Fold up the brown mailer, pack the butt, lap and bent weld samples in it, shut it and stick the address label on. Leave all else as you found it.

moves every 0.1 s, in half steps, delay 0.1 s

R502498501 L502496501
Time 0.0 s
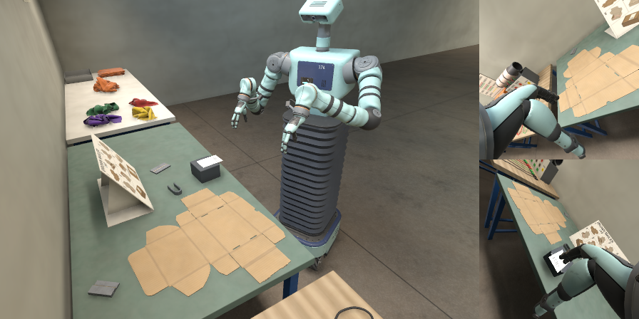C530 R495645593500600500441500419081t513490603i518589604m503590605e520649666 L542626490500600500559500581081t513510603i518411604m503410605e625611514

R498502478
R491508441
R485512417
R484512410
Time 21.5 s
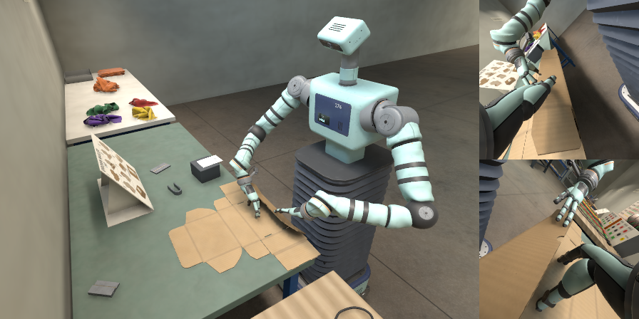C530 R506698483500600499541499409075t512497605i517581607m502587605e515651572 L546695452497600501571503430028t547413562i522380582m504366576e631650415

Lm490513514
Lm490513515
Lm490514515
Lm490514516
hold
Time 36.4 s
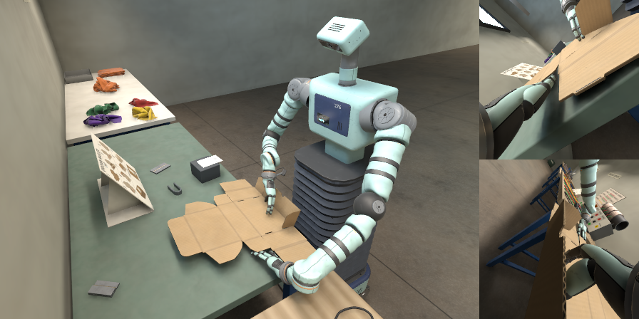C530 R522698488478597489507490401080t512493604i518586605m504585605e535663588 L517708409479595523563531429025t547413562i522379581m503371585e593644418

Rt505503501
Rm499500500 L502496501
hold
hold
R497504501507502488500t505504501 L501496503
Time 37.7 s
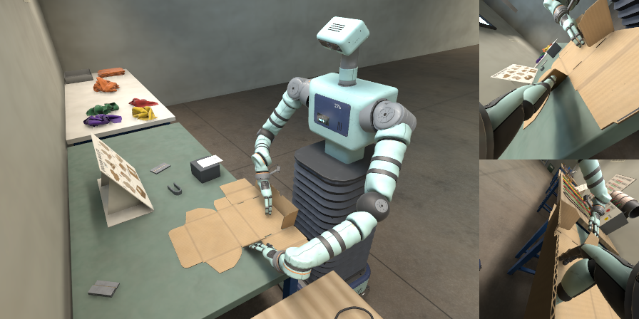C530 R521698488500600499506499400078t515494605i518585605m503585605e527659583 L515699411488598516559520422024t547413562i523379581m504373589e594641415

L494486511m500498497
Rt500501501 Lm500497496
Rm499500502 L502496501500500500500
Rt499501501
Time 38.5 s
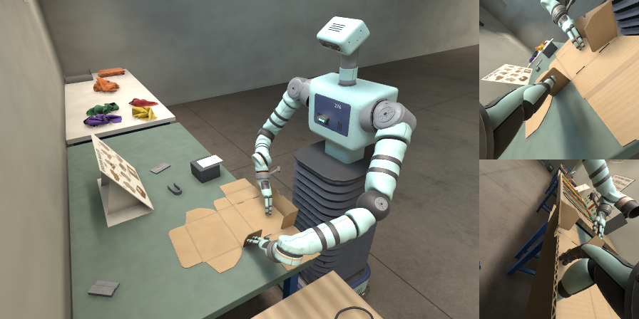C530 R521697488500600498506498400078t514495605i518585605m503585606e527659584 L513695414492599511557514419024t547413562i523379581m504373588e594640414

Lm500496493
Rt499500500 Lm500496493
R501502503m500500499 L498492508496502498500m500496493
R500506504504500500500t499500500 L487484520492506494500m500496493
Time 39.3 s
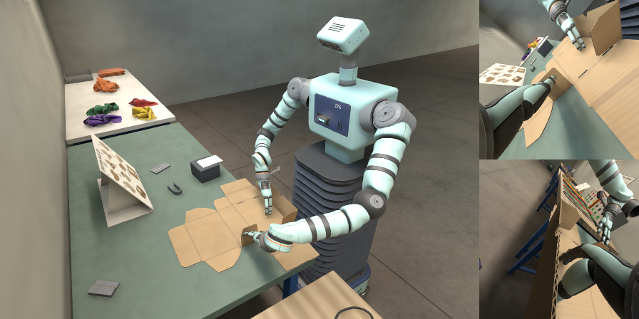C530 R521698488500600499506499400079t513495605i518585605m503587604e527659584 L510692419498600503554504416026t547413562i523379581m504370582e590638414

Rm501498501 L480520537m501500499
Rt498498499 L487528529500500500500m501501502
Rm501497502 L491528520m500501503
L495520513
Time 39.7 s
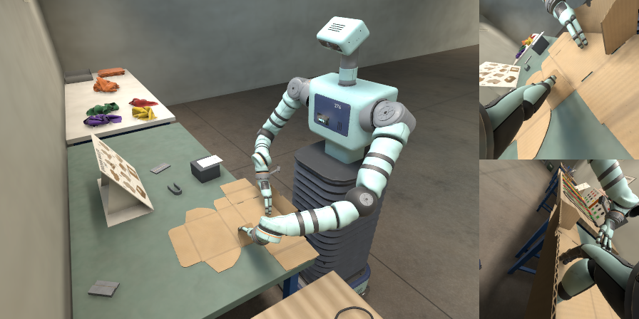C530 R521698488500600499506499400079t513495605i518585605m503587604e527659583 L505696427500600500554500416027t547413562i523379581m504368578e585639419

Rt498498499 L498512508m500502503
Rm500496502 Lm500502503
L506488494m500502503
Rt500499500m500495501 L513464480m500502503
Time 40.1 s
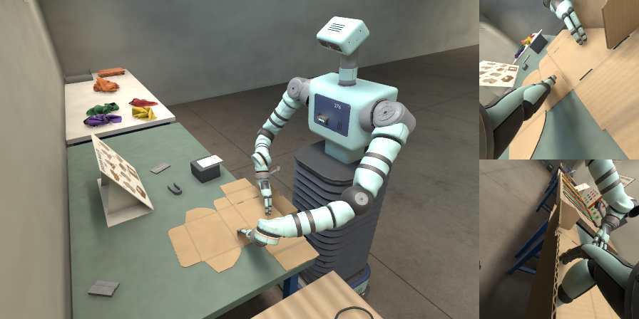C530 R521698488500600498506498400081t512493604i518585605m504587605e527659584 L505700429500600500554500416026t547413562i523379581m504369581e584640421

L522454464502500501500m500502503
L529466450507500504500m500502503
Rt501500500m500494501 L533488443513498509500
L535514446520492513500m500501502
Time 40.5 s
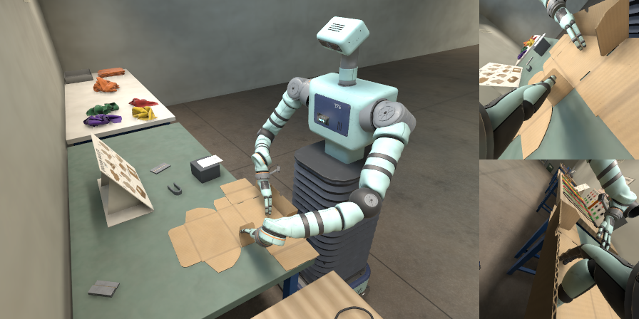C530 R521698488500600498506498400081t511492604i518585605m503587605e527659584 L509693421498600502554503416025t547413562i523379581m504371584e589638416

Rt501501500 L532526461518488512500
L520516479510492507500
L508504493
Rt501502501m501494502 L503500499500500500500
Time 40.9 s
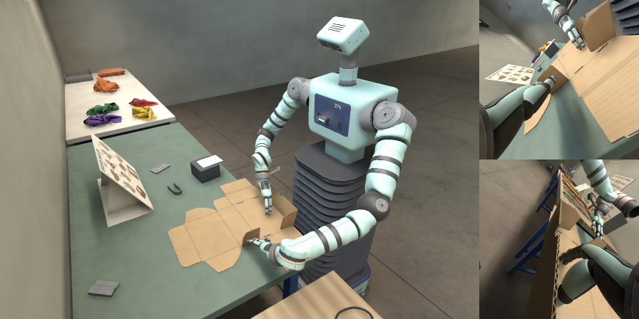C530 R521698488499600498506498400081t512492604i518585605m503586605e527659584 L514696413490598514558518420025t547413562i523379581m504372586e594641415

Rt502502501 Lm500499500
Rt502502500
Rm500493501
L522498498502498501500
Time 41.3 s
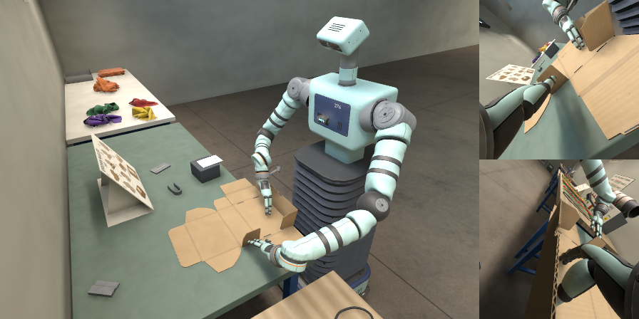C530 R521698488499600498506498400080t513493604i518585605m504587605e527659584 L515697412490598514558518420026t547413562i523379581m504371585e594641415

Rt501501500 L565500494503496504500
Rt500502500m500493501 L596502490504494505500
Rt500503500m500492501 L609502488504492505500
Rt500504501 L609504488505492503500t499499500
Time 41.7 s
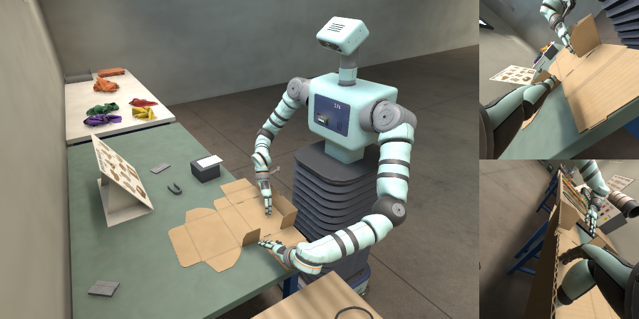C530 R521698488500600498506498400079t514494604i518585605m503586605e527659584 L527697411487598516560520422025t547413562i523379581m504371586e609644412

R500506504505500498500 L608504489507494504500
Rt500503501 L608504489507494504500
L609504488507494504500
Rt500501500 L606506488505494503500
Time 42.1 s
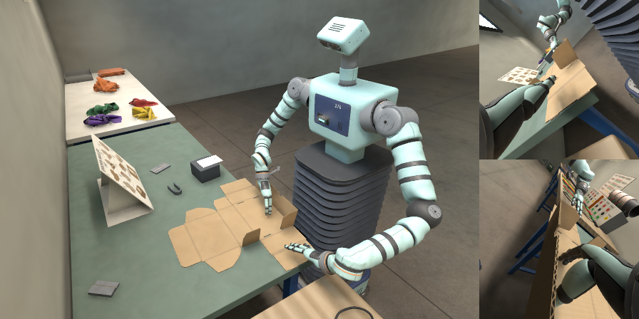C530 R521698488500600499506499400076t513497604i518585605m503586605e527659583 L553699407483597519564526427025t547412562i523379581m504371586e639645412

L603510489505494503500t501500500
L596520490505496503500
Rm501492502 L582536491504496502500
L562554494502496501500
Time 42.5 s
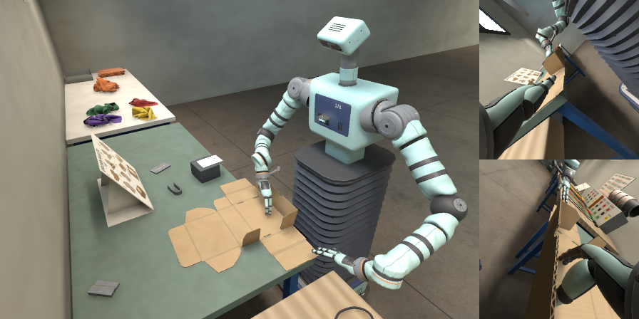C530 R521698488500600499506499400076t513497604i518585605m503586605e527659583 L575703404479595521566530431025t548413562i523379581m504371586e654644417

L541572499t499500501
Rt499498500 L516566508500500500500
Rt499497500m501491501 L487534525
Rt499497500 L466506538e494508506
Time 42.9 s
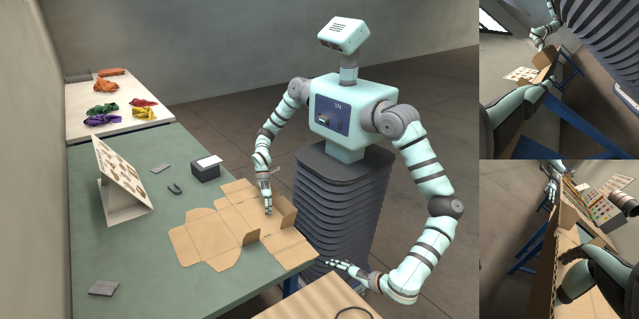C530 R521698488500600499506499400077t513496604i518585605m503585606e527659583 L582717404478595522567532432025t547413563i523379581m504371586e651650421

L458492550t501500500
R501508507t500499500 L465480545
L482460525t499500500
L495444509t498499500
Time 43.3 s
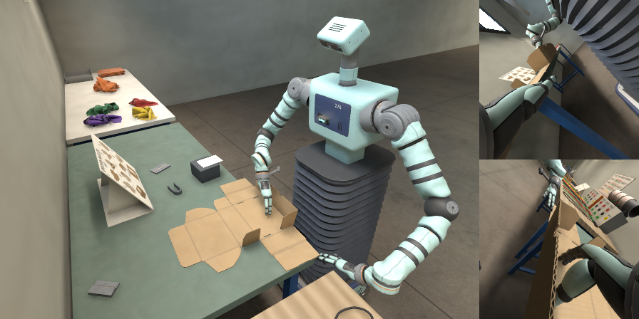C530 R521698488500600499506499400079t513494604i518585605m503585605e527659583 L574715413478595522567531432025t548413563i523379581m504371586e652650422

R502508505t500499500 L494434503t497499500m500502502
L486430506t496498500
L479430509498500499500t499500500
L472432514499500497500t501500500m500499498
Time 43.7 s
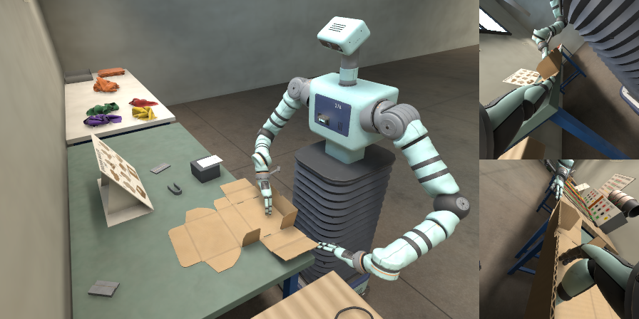C530 R521698487500600499506499400079t512493604i518585605m503585605e527659583 L572700414479595521567530432023t545412563i523379581m504374589e657643417

Rm501492501 L469432520497500496500t502501500
L464436524497500496500t501500500m500497496
L462440529497500496500t497499500i497500499m500497496
L459446535497500496500t499500500m500497496
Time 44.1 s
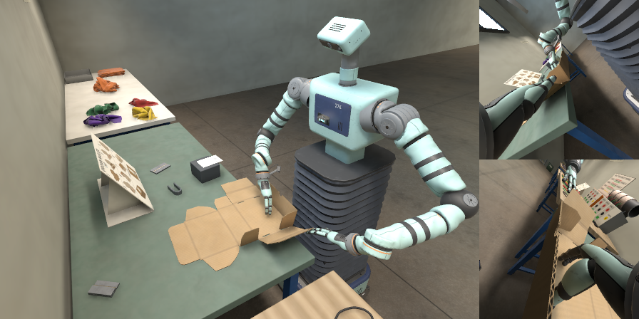C530 R521698488500600499505499400079t513493604i518585605m503583605e527659583 L566688418481596519567526431024t547413563i525380581m504374588e655639413

Rm502495501 L459450539497500496500t501500500i496500500
Rm502496501 L455456542497498496500i495500501
Rm502497501 L452464547497498496500i495500501m500497497
Rm502498501 L453470550i498500500m500497497
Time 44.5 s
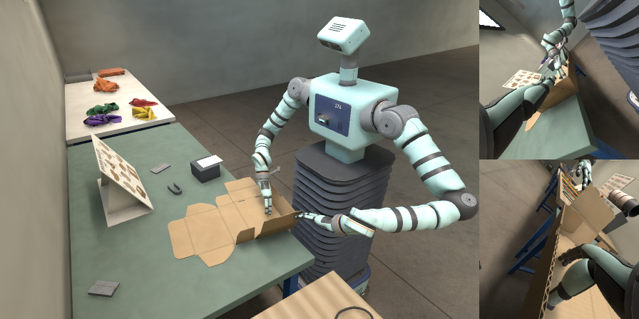C530 R521698488500600499505499400078t513493604i518585605m503582605e527659583 L557678426485598516568522430024t547413563i523380582m504372586e649636408

Rt500501500m502499502 L456476553496500498500i501500500
Rm502500502 L459486555496500498500
L464494558497500496500m500498498
Rm502501501 L474498549i501500500
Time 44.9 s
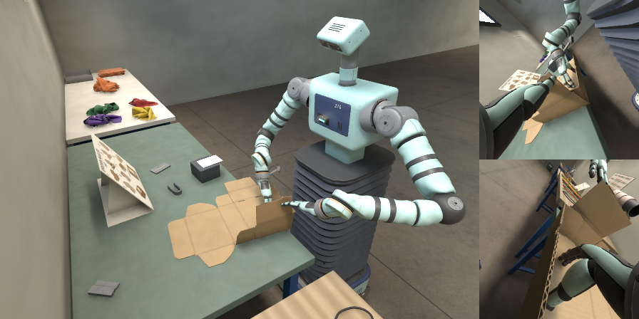C530 R521698488500600499505499400078t513494604i518585605m503582605e527659584 L546674439487598513569518430026t547413563i522380582m503370583e636638405

L489498526
R503508504504498500500m502501501 L506498494m501500501
Rm502502501 L522496462501500503500m501501502e530492500
Rt499499500 L532488444m501501502
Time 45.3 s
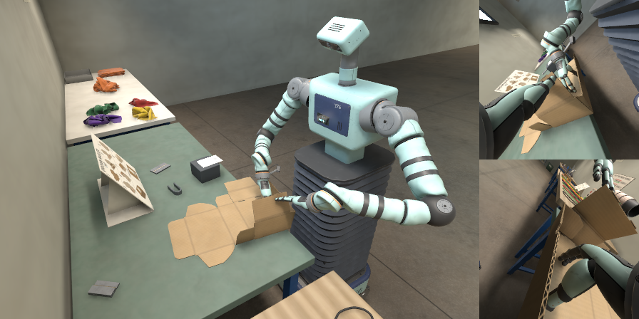C530 R521698488500600499505499400078t513494604i518585605m504583605e527659584 L545673441488598513569518430026t547413563i522380582m503368582e637638406

L532470449496496495500
Rm502502501 L525454466491492491500
Rm502503501 L516444488490492488500m501501501
L507448499490494488500
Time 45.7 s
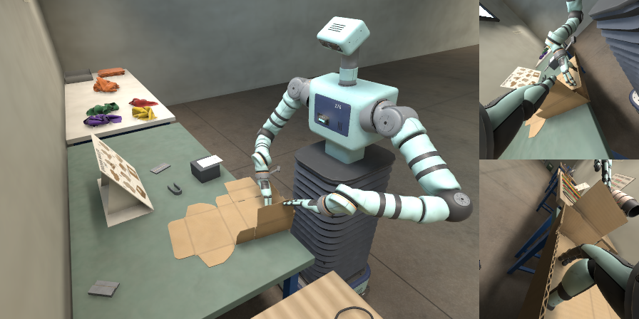C530 R521698488499600499505499400079t513493604i518585605m504583605e527659584 L551668432490599509572514432026t547413563i522380582m504370584e642630402

Rm502504501 L503470504494496494500m500500499
R502508501 L501486503m500499498
Lm499499498
Rm501504501 L501498498501500498500
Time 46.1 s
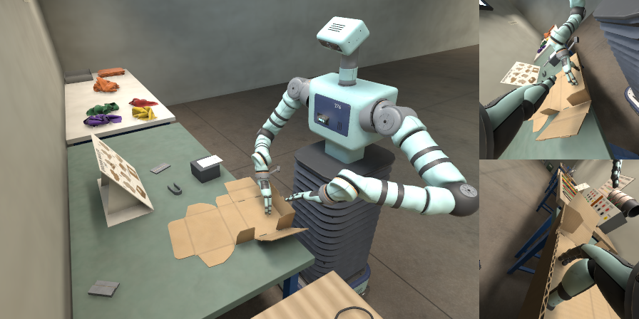C530 R521698488499600499505499400079t513493604i518585605m504584605e527659584 L552661432494600504575507434024t547413563i522380582m504372587e641624399

hold
Rm501505500 L500498500500500500500
Rm501506500
hold
Rm501506500 Lt509506501i499501501
Rt500501500 Lt524528513i498504504m500501500
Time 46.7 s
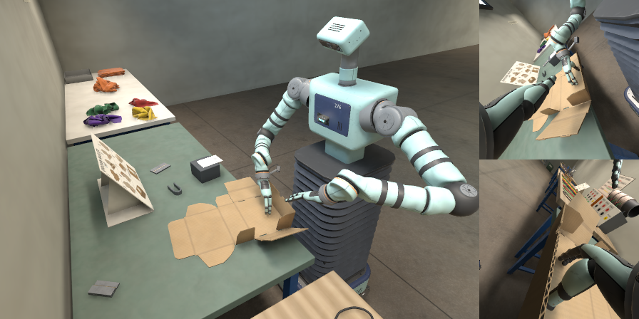C530 R521698488499600499505499400079t512493604i518585605m504584605e527659584 L552661432495600505575507434024t547413563i522380582m503374589e641623399

Rm501507500 Lt520557526i496508506m500506501
Lt494581533i496508506m500516504
Lt454587519i498506504m500513500
Rm501507500 Lt448565502i499503502
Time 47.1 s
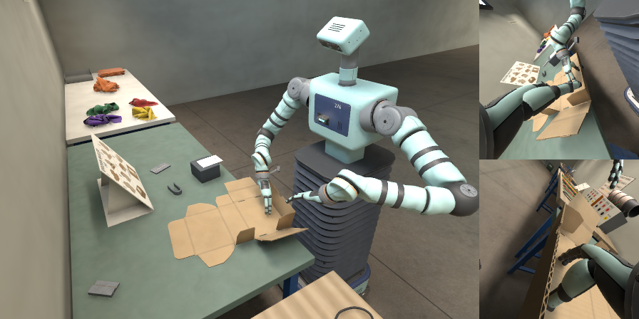C530 R521698488499600499505499400079t513493604i518585605m504584605e527659584 L552661432495600505575507434067t568464589i519387588m503382593e641623399

Lt461535493m500501497
Lt481517491
Rm501508500 Lt494508495
Lt500504497
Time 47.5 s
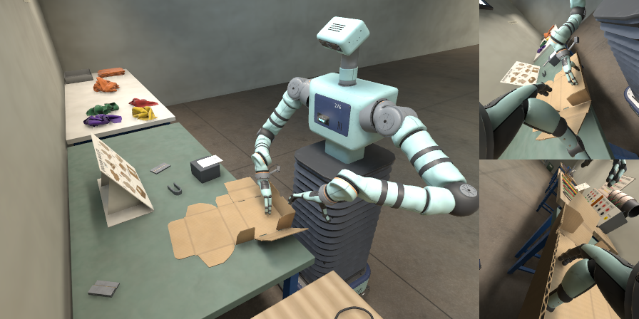C530 R521698488499600499506499400079t513493604i518585605m504584605e527659584 L552661432495600505575507434081t516527592i518390590m503389591e641623399

Lt499498502i500501501m500501501
R502474501 L485500515500504500500t498492507i500507506m500507506
R502430501t501500500 L463502535498512499500t498489508i500512509m500512509
R502406505m499498500 L450502543496516498500t499491506i500512509m500512509
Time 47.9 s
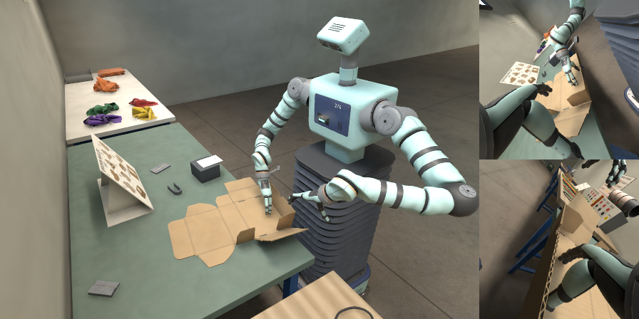C530 R521693488500600500506500400081t513494604i518585605m504591605e524657583 L549661434495600505573507432081t513526595i518394593m503393594e635626398

R501406519504498500500t500499500m499494500 L448502547498514499500t500493503i500512508m500512508
R503424538507498499500 L450502548498514499500t500496502i500512507m500512506
R506444557509496500500e471468532 L451502549496516498500t500496502i500512505m500512504e424526514
R506462578511494501500t500501500e482468551 L451504549497516501500t500495503i500507503m500505502
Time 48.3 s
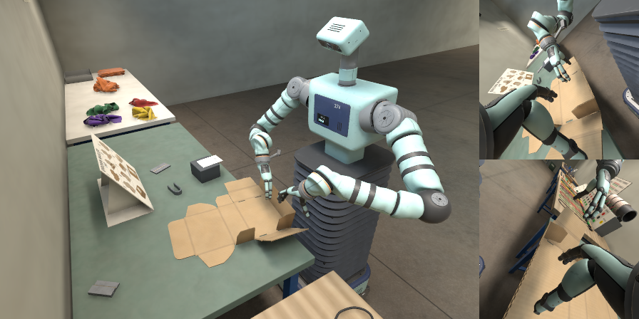C530 R521677492499600503506503400081t513493604i518585605m504587605e517652585 L539662442497600504566505425081t513518599i518407602m504407603e622629399

R506476594513494500500e487462570 L450504548497516501500t500493504i500503501m500503501
R507484601515494501500e494456579 L449502545498516499500i500501500m500502500
R506488603517492502500e500452581 L449502545498514499500t500494502
R507492606518492500500e507446585 L450504546498514499500t500497501i500502500m500501500
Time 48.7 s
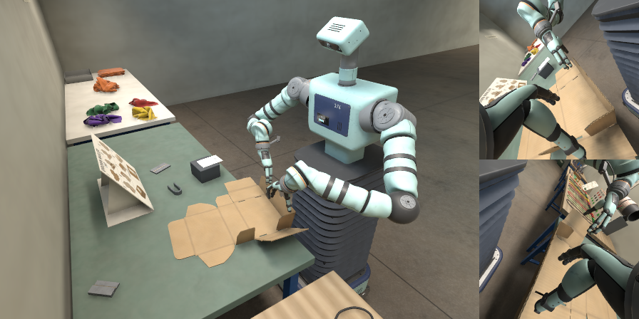C530 R523671511498599511510511401079t513494604i518585605m504586605e515644599 L528664453499600502556503417081t513512603i518414605m504413605e605633404

R509492607518492500500e515444587 L450504546497516501500t500492502i500505501m500503500
R508490591515492501500e554506560 L456502540497514501500t500498501i500499500m500501500
R505494555509496500500e582570516 L462502537498512499500i500498500
R503498524e553556494 L472500528499510502500m500499500
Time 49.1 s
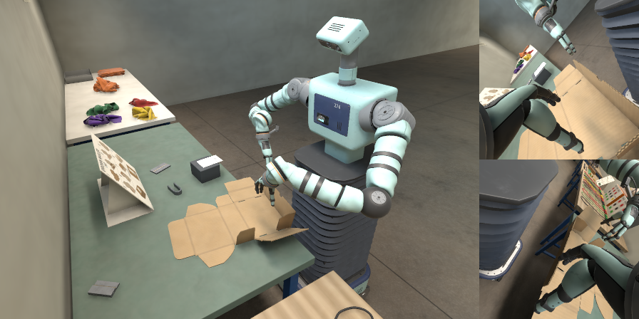C530 R524670533496598522516522404079t513494604i518585605m504586605e522638616 L517665462500600501546500411076t513505605i518417606m504416605e590633411

Re515518492 L486500513499504502500
hold
hold
R503498499 L503496499
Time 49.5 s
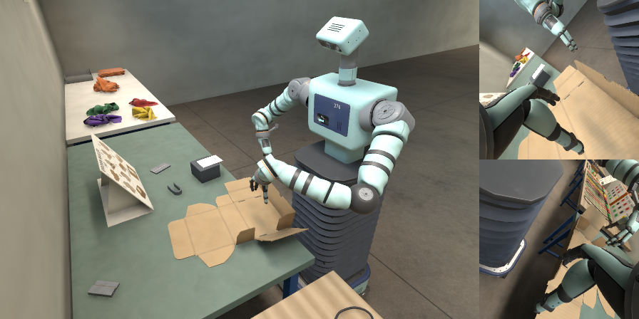C530 R524670536496597523516524404079t513494604i518585605m504586605e530645616 L512666466500600500542500409079t513506604i518415605m504415605e585633415

hold
hold
hold
L504498497
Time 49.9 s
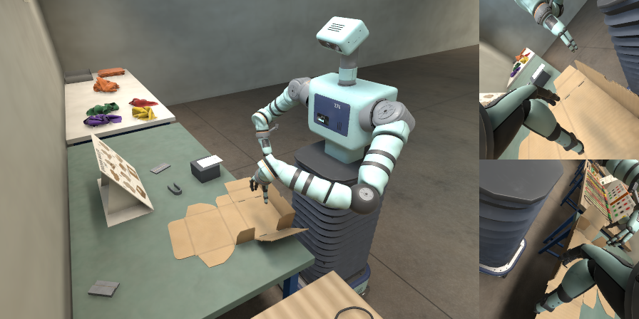C530 R524670536496597523516524404079t513494604i518585605m504586605e529645616 L512666466500600500542500409079t513506604i518415605m504415605e585633414

hold
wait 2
Rt509505502i500505498m500501500
Rt534525499i501512495m500509499
Rt548550486i503525486m500524495
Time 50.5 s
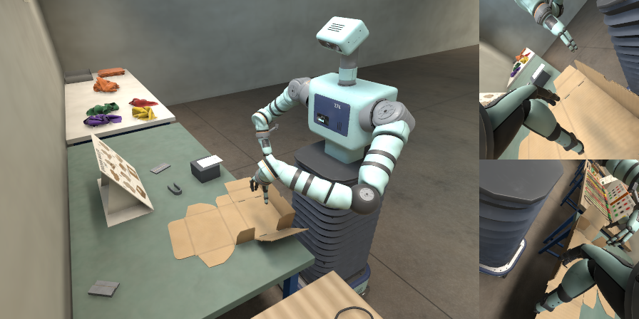C530 R524670536496597523516524404079t519496605i518588604m504587605e529645616 L512666466500600500542500409079t513506604i518415605m504415605e585633414

Rt537568469i504529480m500534487
Rt503570460i503520484m500528485 L502496501
Rm500515490
Rt484525484i501505495m500508492
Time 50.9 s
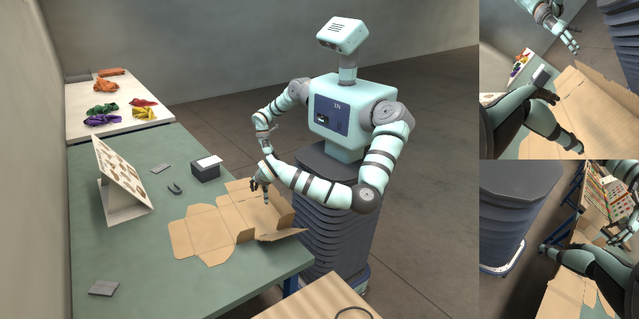C530 R524670536496597524516524404043t565562579i522616587m503619594e529645616 L512666466500600500542500409079t513506604i518415605m504415605e585633414

Rt493508494m500506494
R501498503t494504499
R491512529490498497500i500501499
R478530563480496494500t497501500i500501498e607508566
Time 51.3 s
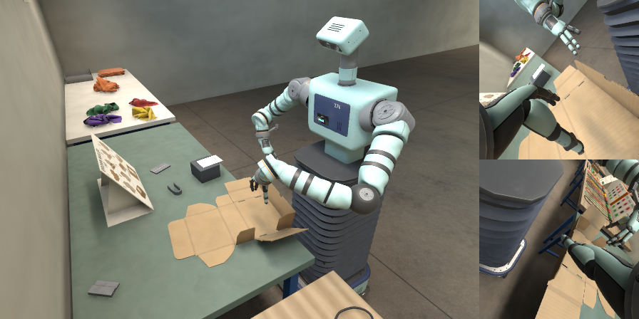C530 R524670536496597523516524404026t550586563i522621582m503629586e530645616 L512666466500600500542500409079t513506604i518415605m504415605e585633414

R472542582475496496500e630508562
R470546586475496496500e617504544 L504500502
R471550575477498497500i500501499 L500530500
R474554561481498497500 L498564499
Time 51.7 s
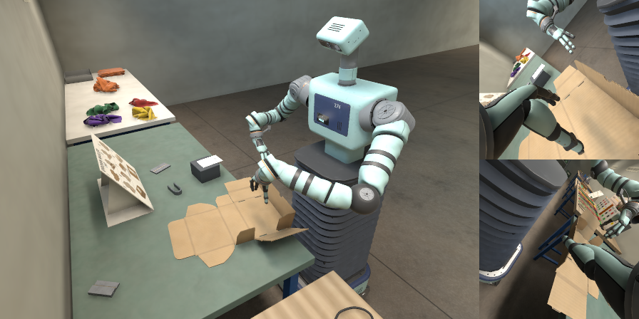C530 R519678552500600505520505402025t546587563i522620583m503629585e555646628 L513666466500600500542500409079t513506604i518415605m504415605e585633414

R481560544488498498500 L499582497
R487566529493498501500i500502498e531524480 L499582497
R490566515497498501500e520530472 L500578500
R491560504500500500500e507528470 L502572501500502500500
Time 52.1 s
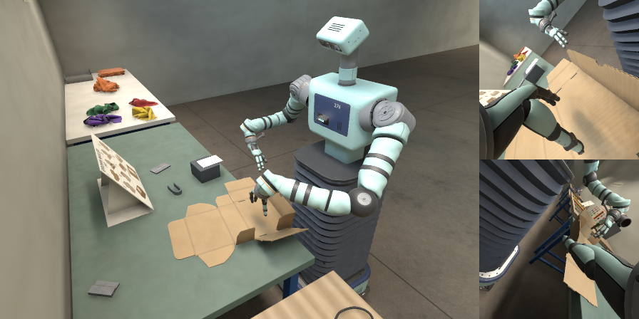C530 R514692562502600494521493403026t547587563i522621581m503629585e566649627 L512683466500600500542500409079t513506604i518415605m504415605e587641420

R489552499e499524472 L502562501
R485542494 L502548501
R485524494 L502528501
R487506495
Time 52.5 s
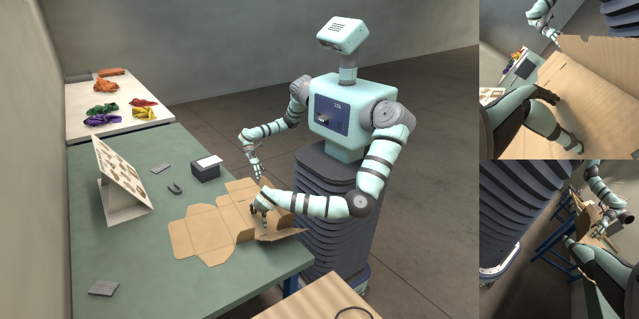C530 R511705562502600493521493403026t547587563i522621581m503629585e566655621 L512697466501600500541500409079t513506604i518415605m504415605e588647425

R485498494499498502500 L506504497499496502500
R482496495500494500500 L509504496498492499500
R480496494502492501500 L511502497498490499500m499499501
R480496494502490501500 L511502497498490499500
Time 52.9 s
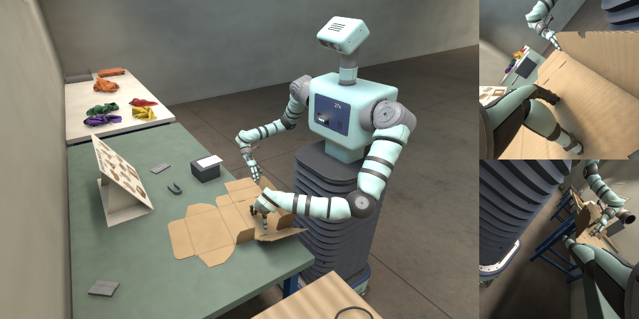C530 R507706561502600493525493403026t547587563i522621581m505629585e560655619 L512698466499600501545501411080t512507604i518414605m503413604e591648425

R480496494500490500500 L514502496499492497500m500502501
R479496493500492500500 L514502496499492497500m500503501
R481498492500492500500m498500500 L514502496498490499500
R483498493500492500500m497500500 L513502498498490499500t501500500m501504501
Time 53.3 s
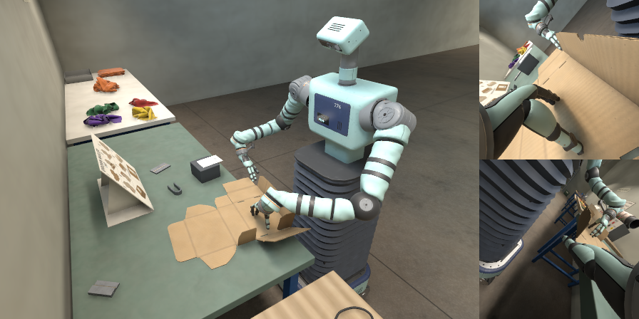C530 R502706560503600494532493405026t547587563i522621581m505629586e553655618 L514698466499600501551501414081t512507604i518414605m503412605e594649423

R487496495 L511502497
R491496495502496501500 L508504498499496497500m501505501
R502496501m497500500 L507506499t501500500m501505502
R517496507 L505508498m501506502
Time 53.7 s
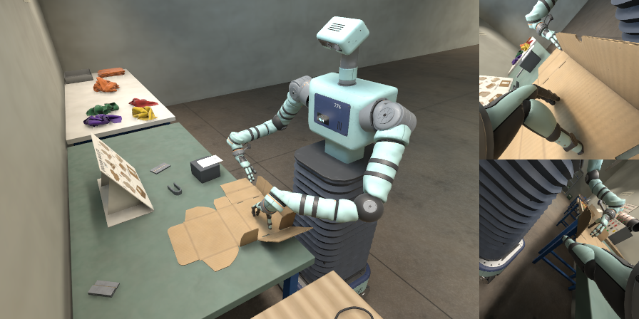C530 R499706559503600494536493407026t547587563i522621581m505629586e550655617 L515698465499600501554501416080t512507604i518414605m503412605e595649423

R536490505e532502512 Lt502500500m502506502
R547484500m501500500
R536484496 Lm502507501
R518490496
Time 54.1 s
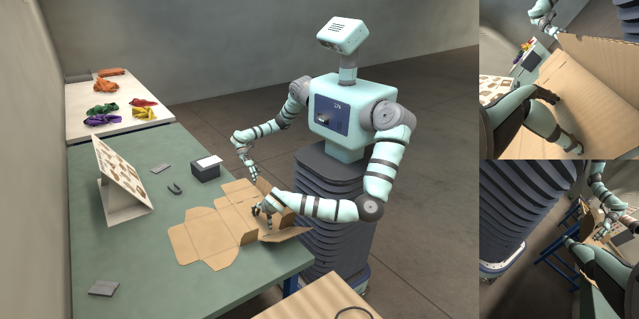C530 R506704560502600494536494407026t547587563i522621581m502629586e555654620 L515698465499600502555502416081t512507604i518414605m503413605e596650423

R507496499
Lm502508502
Lt502499501
Lm501508502
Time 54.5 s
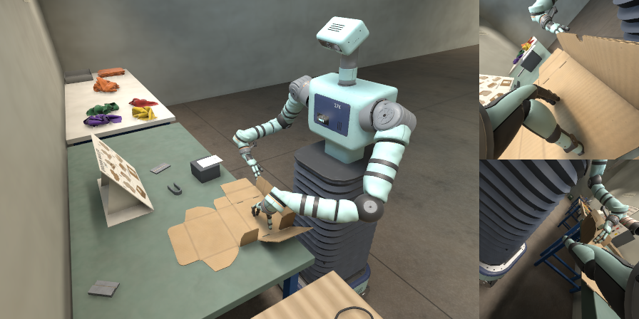C530 R508704560503600494536494407026t547587563i522621581m503629586e557654620 L515698466499600502555502416081t513507604i518414605m503413605e595650423

Lm501509502
hold
hold
R502496496 Lt501498500
Lm502510501
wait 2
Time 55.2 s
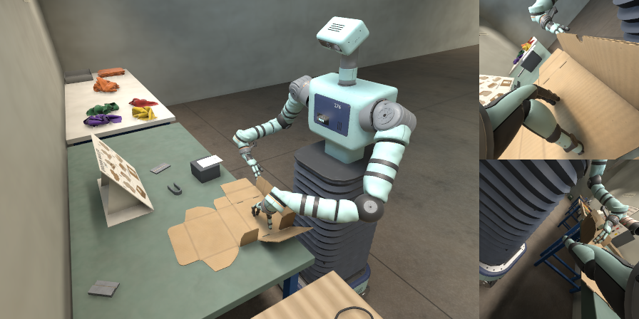C530 R508703560503600494536494407026t547587563i522621581m503629586e557654620 L515698466499600502555502416080t513507604i518414605m503413605e595650423

hold
L514496499500504491500m501511501
L521486500504510484500
L522484501508516481500t500500501
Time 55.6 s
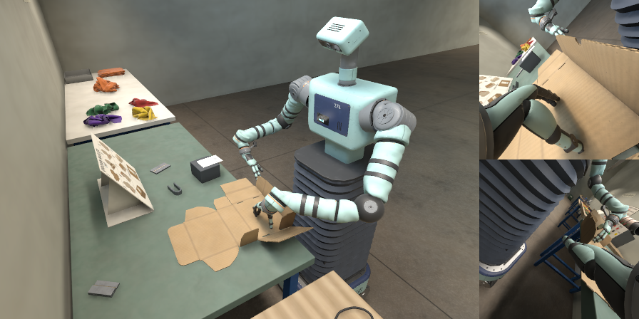C530 R508704560503600494536494407026t547587563i522621581m503629586e557654620 L517697466502600503553501415076t513506604i518414605m504420606e595649422

L525488504513518480500m500496500
R502498501 L527494505515518476500t499501500m499492499
R500498500 L530498507515520476500m499492499
R493502501500504500500 L530500507514520478500
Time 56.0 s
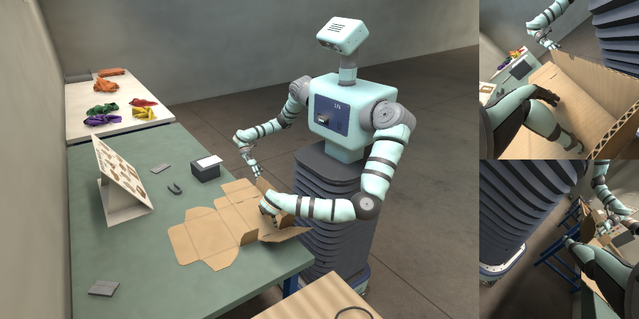C530 R508704560503600494536494407026t547587563i522621581m503629586e557654620 L523696467519598511541502409077t513506604i518414605m504418606e592646421

R485506503500508500500 L532502508512516482500
R482508504499510502500 L536504513509510487500
R483508502499508502500 L540506514507506490500
R483504498 L530502512
